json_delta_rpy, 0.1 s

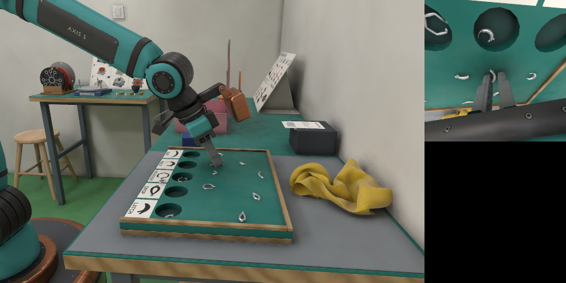R 624 210 40, 37 27 -89, -59 81 0, 11. Camera 870 -389 303, -37 87 -32, 92 40 1

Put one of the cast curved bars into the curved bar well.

{"arm": {"position": {"x": 0.0, "y": 0.3, "z": 0.1}}}
